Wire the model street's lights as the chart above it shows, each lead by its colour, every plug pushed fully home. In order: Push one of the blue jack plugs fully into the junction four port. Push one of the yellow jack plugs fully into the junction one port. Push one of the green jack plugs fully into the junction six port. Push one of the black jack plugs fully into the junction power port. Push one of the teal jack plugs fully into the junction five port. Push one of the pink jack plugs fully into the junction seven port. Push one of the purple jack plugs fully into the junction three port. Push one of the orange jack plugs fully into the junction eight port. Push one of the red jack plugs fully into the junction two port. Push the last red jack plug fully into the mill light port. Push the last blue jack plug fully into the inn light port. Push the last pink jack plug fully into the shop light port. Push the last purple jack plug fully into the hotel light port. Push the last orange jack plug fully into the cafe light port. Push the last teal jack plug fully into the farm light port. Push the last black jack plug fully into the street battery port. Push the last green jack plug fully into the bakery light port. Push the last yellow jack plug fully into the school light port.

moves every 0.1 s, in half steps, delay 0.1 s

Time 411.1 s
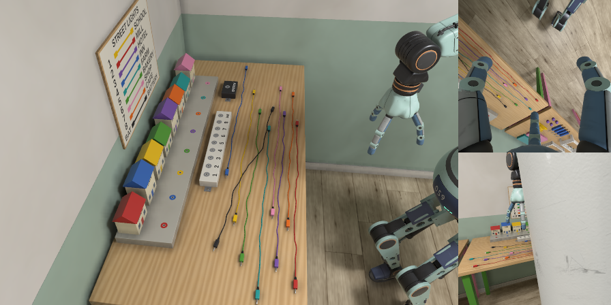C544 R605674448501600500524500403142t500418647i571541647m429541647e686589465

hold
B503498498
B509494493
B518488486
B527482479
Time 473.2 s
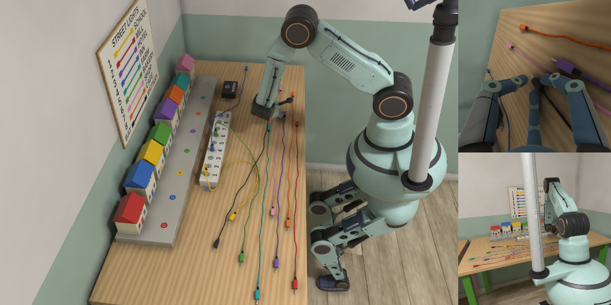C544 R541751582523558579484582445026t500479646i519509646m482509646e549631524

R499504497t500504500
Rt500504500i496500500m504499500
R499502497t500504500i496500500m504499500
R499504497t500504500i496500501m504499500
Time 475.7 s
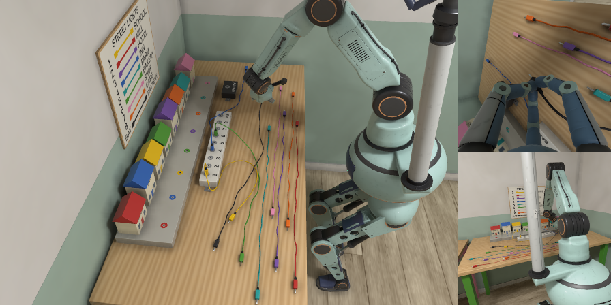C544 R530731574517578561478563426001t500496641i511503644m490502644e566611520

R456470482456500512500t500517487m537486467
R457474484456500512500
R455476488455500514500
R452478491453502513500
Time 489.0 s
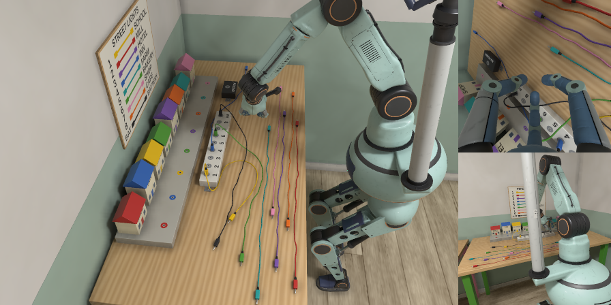C544 R521724541507579561487561422029t500477647i519511647m481511646e571606507

R563546452540492493500
R547560463533494494500
R528560479519498495500
R509548495508500497500
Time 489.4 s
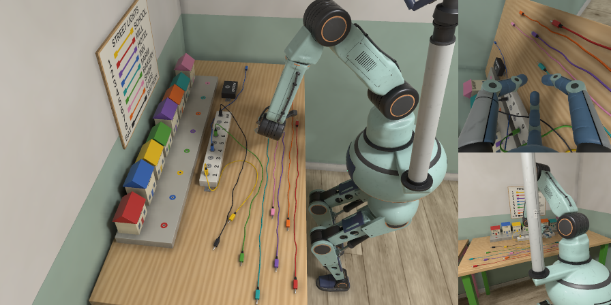C544 R533734532506559581495581441029t500477647i519511647m481511646e562614495

R501534507
R497522512
R496510509
R498504506
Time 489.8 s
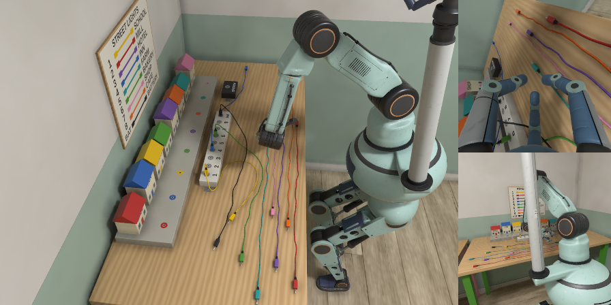C544 R534740533507557582496582443029t500477647i519511647m481511646e555622493

hold
hold
hold
R501512529t500501500i500499500m501499500
R504524560500502500500
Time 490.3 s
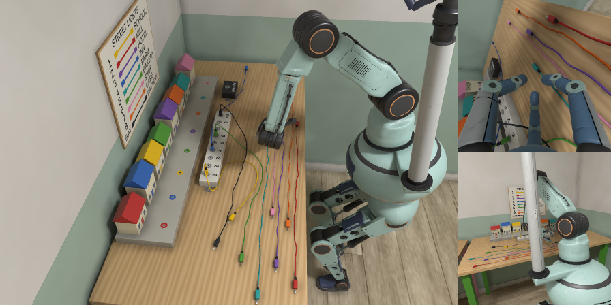C544 R533740534507557582496582443029t500477647i519511647m481511646e555622493

R505530571499504502500
R504528564
R503526540
R503522514500500500500
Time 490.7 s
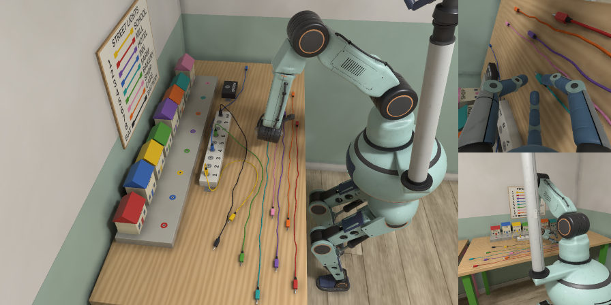C544 R534746548508558581494582443027t500478647i519511647m482511646e551626501

R501520503
R500516500
R500508500
R500504500
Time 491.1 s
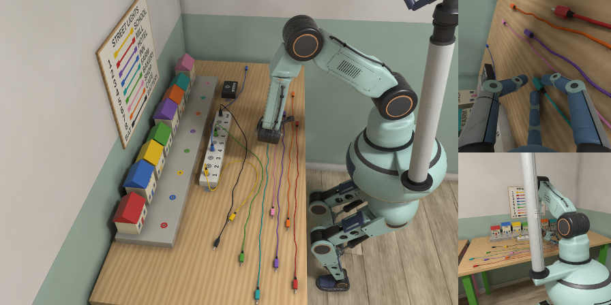C544 R535751550508558581494582443026t500478647i519510646m482510646e548630502

Ri500502501
Ri500503501m500502501
Rt500506500i495500501m504500501
R500502500i495500500
R501502498t500506500i494499500m505499500
R501504498t500506500i494499500m505498500
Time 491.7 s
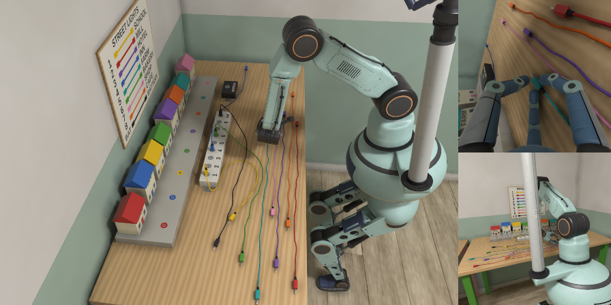C544 R534751549508558581494582443019t500483647i516508647m484508647e548630502

R501504498t500506500i495498500m505498500
Ri498500500m503500500
R501502498t500506496i491497495m509497495
Rt500511492i483492489m517492489
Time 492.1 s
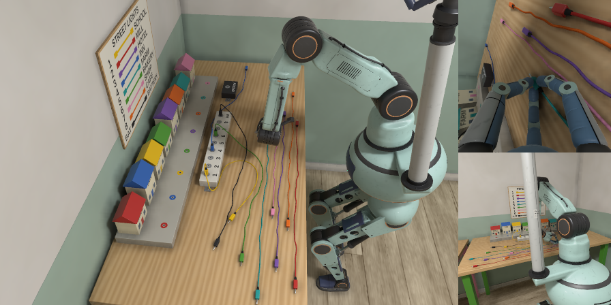C544 R535752549508558581494582443009t500489647i513505647m487505647e548630502

R500500500t500512492i481491487m519491487
R499494502t500511493i477490485m522490485
R500486500t500516490i471487478m529487478
R500476500t500517488i469486474m531486475
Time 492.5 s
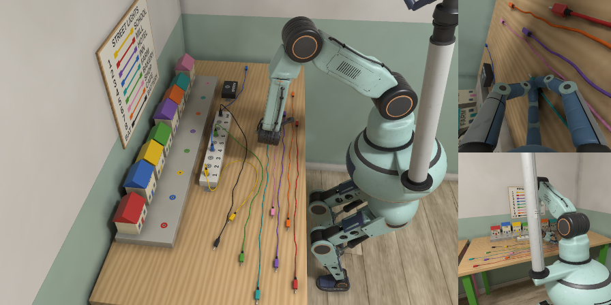C544 R535751549508558581494582443003t500495643i511503645m489503645e548630502

R500464500
R500460500t500515489i469487475
R500464500t500515490
R500476500i468487474m532486474
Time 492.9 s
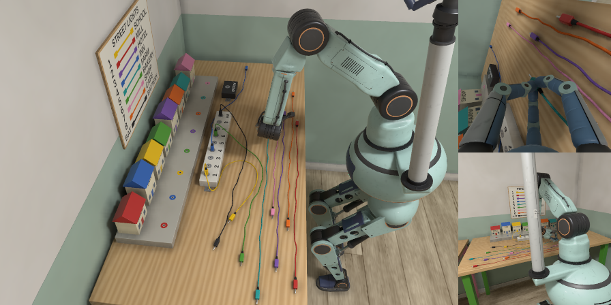C544 R535744549508558581494582443001t500496642i511503645m489503645e552624502

R500488500
hold
hold
hold
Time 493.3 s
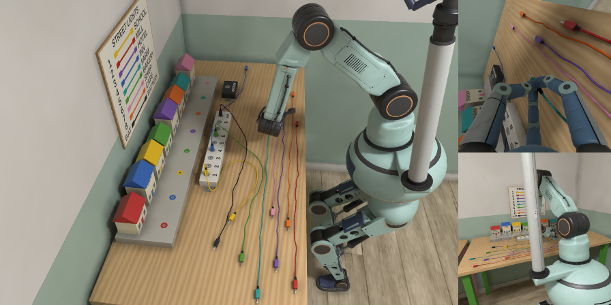C544 R535741549508558581494582443001t500496642i511503645m489503645e554621503

R492486493497502501500
R483472484492504503500m532487474
R469464470479508509500
R458460459466512514500
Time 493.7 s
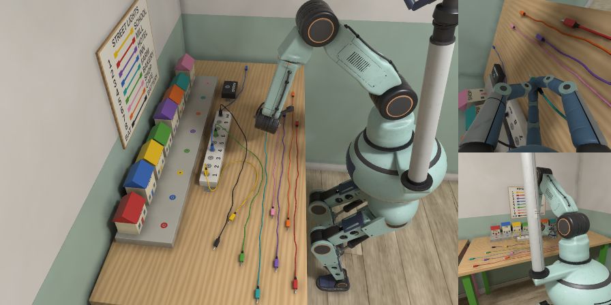C544 R532737546509562578491579439001t500496642i511503645m489503645e557619502

R455460458460514518500
R458464459457514519500
R461466463457514519500i467488474m533488474
R460468466456514519500
